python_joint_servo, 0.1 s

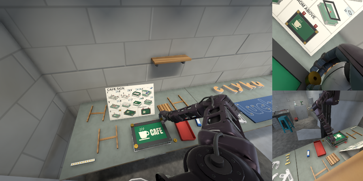R joints 58 69 -119 82 -13 -20 123, 405 -428 901, 0 0 -100, 98 -20 0, 19, tips 11 23 104, 20 54 106, 5 55 105, -8 35 47, -18 34 43. Torso joints 879. Base. Head -28 42. Camera 124 -43 1607, 66 -34 -67, -47 -89 0
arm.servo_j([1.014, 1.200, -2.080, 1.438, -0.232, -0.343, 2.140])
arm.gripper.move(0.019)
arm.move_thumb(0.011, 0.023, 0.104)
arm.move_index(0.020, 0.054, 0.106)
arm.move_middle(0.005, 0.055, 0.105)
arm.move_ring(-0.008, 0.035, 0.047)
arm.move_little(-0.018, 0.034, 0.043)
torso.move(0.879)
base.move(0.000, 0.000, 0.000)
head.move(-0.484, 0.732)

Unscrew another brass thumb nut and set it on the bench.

arm.servo_j([0.929, 1.214, -1.969, 1.384, -0.417, -0.213, 2.169])
arm.gripper.move(0.017)
arm.move_thumb(0.011, 0.022, 0.104)
arm.move_index(0.020, 0.055, 0.106)
arm.move_middle(0.005, 0.056, 0.105)
arm.move_ring(-0.008, 0.034, 0.047)
